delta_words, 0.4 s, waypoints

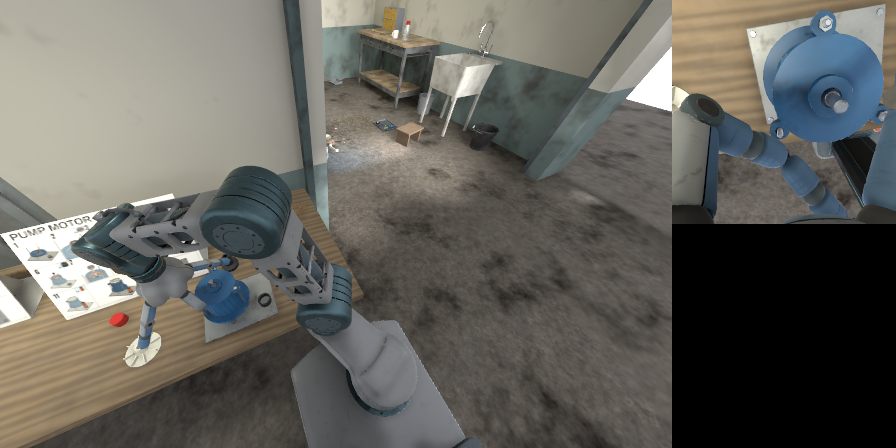R -376 566 247, 3 100 4, 87 -1 -50, 2, tips 0 -10 127, 121 0 140, 0 11 128, -122 0 140. Base. Camera 734, 0 74 67, 100 0 0

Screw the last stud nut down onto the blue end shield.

R left 2 down 12 away 2 tipaway 0 close 2t500503498i501500500m500496497r500500500 B500500500
